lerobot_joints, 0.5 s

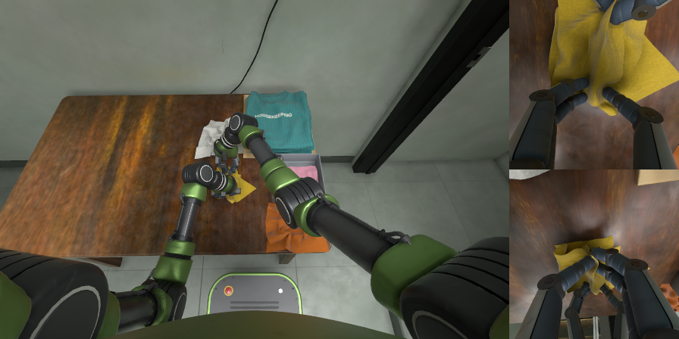R joints -26 36 48 40 -78 114, 568 104 41, -20 -2 -98, 0 -100 2, 0, tips 0 -7 145, 12 5 147, -12 4 147. L joints -8 -4 102 35 -84 96, 471 113 20, 17 6 -98, 1 -100 -6, 19, tips 0 20 145, 12 -15 147, -12 -16 146. Torso joints 621. Base. Head 0 60. Camera 100 1 859, 50 0 -87, 0 -100 0
{"right_j1.pos": -25.9, "right_j2.pos": 36.3, "right_j3.pos": 48.1, "right_j4.pos": 40.4, "right_j5.pos": -77.6, "right_j6.pos": 113.7, "right_grip.pos": 0, "right_thumb_x.pos": 0.0, "right_thumb_y.pos": -7.3, "right_thumb_z.pos": 145.5, "right_index_x.pos": 11.5, "right_index_y.pos": 5.1, "right_index_z.pos": 146.5, "right_middle_x.pos": -11.5, "right_middle_y.pos": 4.3, "right_middle_z.pos": 147.2, "left_j1.pos": -8.4, "left_j2.pos": -4.1, "left_j3.pos": 102.0, "left_j4.pos": 34.8, "left_j5.pos": -83.9, "left_j6.pos": 95.6, "left_grip.pos": 15, "left_thumb_x.pos": 0.0, "left_thumb_y.pos": 20.1, "left_thumb_z.pos": 145.3, "left_index_x.pos": 11.5, "left_index_y.pos": -15.3, "left_index_z.pos": 146.6, "left_middle_x.pos": -11.5, "left_middle_y.pos": -15.9, "left_middle_z.pos": 146.3, "t1.pos": 620.6, "forward.pos": 0.0, "left.pos": 0.0, "turn_left.pos": 0.0, "pan.pos": 0.0, "tilt.pos": 60.1}

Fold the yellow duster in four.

{"right_j1.pos": -25.9, "right_j2.pos": 36.3, "right_j3.pos": 48.1, "right_j4.pos": 40.4, "right_j5.pos": -77.6, "right_j6.pos": 113.7, "right_grip.pos": 0, "right_thumb_x.pos": 0.0, "right_thumb_y.pos": 9.2, "right_thumb_z.pos": 137.3, "right_index_x.pos": 11.5, "right_index_y.pos": -7.0, "right_index_z.pos": 140.6, "right_middle_x.pos": -11.5, "right_middle_y.pos": -9.2, "right_middle_z.pos": 140.7, "left_j1.pos": -7.3, "left_j2.pos": -4.2, "left_j3.pos": 101.9, "left_j4.pos": 35.0, "left_j5.pos": -84.4, "left_j6.pos": 94.6, "left_grip.pos": 0, "left_thumb_x.pos": 0.0, "left_thumb_y.pos": 12.0, "left_thumb_z.pos": 145.6, "left_index_x.pos": 11.5, "left_index_y.pos": -6.5, "left_index_z.pos": 146.7, "left_middle_x.pos": -11.5, "left_middle_y.pos": -8.6, "left_middle_z.pos": 147.1, "t1.pos": 620.4, "forward.pos": 0.0, "left.pos": -0.1, "turn_left.pos": 0.0, "pan.pos": 0.1, "tilt.pos": 60.1}
